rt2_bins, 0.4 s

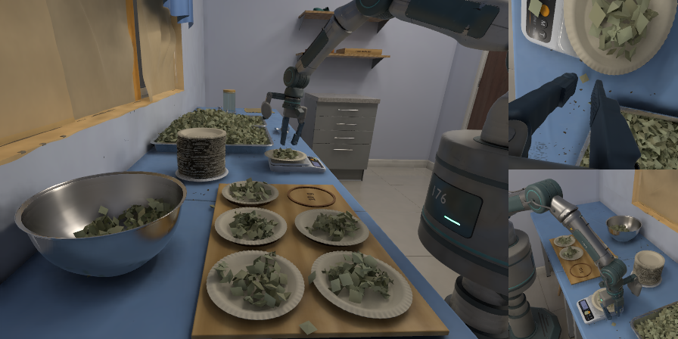R 430 -575 69, 11 1 -99, 99 2 11, 27. Base. Camera 617 531 342, -6 -94 -33, -100 5 3

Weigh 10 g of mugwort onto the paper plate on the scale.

0 133 124 102 127 134 128 178 128 128 128
